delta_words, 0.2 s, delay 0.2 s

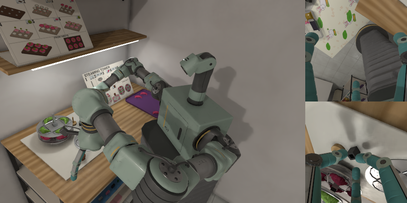R -350 850 985, -41 91 -11, 65 21 -73, 27, tips 0 -27 145, 6 4 144, -26 15 146. L -129 545 432, 0 100 0, -44 0 90, 142, tips 0 82 147, 71 -41 147, -71 -41 147. Base. Camera 1721, 7 55 83, 99 -13 0

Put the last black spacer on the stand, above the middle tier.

R left 11 down 20 near 3 cw 1 open 4t500497502i502501502m500500500 L right 0
